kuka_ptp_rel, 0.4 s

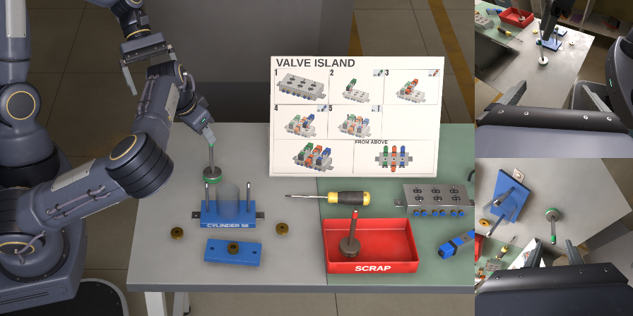R joints 10 47 64 101 -73 66 50, 486 13 960, 37 18 -91, -45 89 0, 44. L joints 22 11 1 109 33 65 59, 410 211 978, 16 -74 -65, -98 -16 -6, 110. Torso joints 453. Base. Camera 245 -1216 2037, 19 71 -68, 97 -26 0

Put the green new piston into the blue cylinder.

R: PTP_REL {A1 -1.53, A2 4.25, A3 -4.56, A4 -0.83, A5 -4.41, A6 -3.42, A7 1.54}
